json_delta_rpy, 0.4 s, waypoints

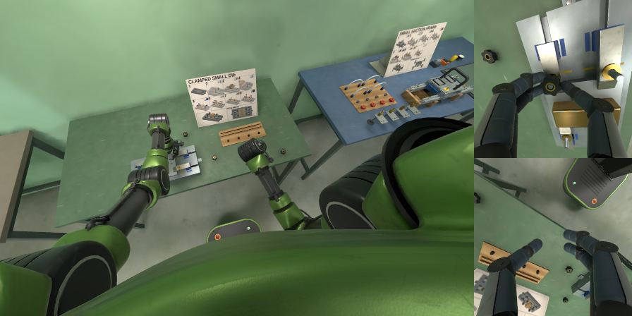R 416 -194 173, 0 0 -100, -64 76 0, 32, tips 0 -25 145, 12 24 146, -12 24 146. L 616 212 95, 14 -5 -99, -95 26 -14, 23, tips 0 20 145, 12 -20 146, -12 -20 146. Base. Camera 93 -16 957, 42 -11 -90, -25 -97 0

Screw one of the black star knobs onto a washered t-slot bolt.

{"right": {"position": {"x": 0.1, "y": 0.2, "z": 0.0}, "thumb": {"thumb_x": 0.0, "thumb_y": 0.5, "thumb_z": 0.0}, "index": {"index_x": 0.0, "index_y": 0.5, "index_z": 0.1}, "middle": {"middle_x": 0.0, "middle_y": 0.3, "middle_z": 0.1}}, "left": {"position": {"x": 1.4, "y": 3.0, "z": -1.9}, "rotation": {"roll": 0.4, "pitch": 0.2, "yaw": -59.2}, "grip": 0.06, "thumb": {"thumb_x": 0.0, "thumb_y": -7.7, "thumb_z": -2.1}, "index": {"index_x": 0.0, "index_y": 5.5, "index_z": -1.5}, "middle": {"middle_x": 0.0, "middle_y": 6.3, "middle_z": -1.8}}, "base": {"forward": -0.1, "left": 0.0, "turn_left": 0.0}}
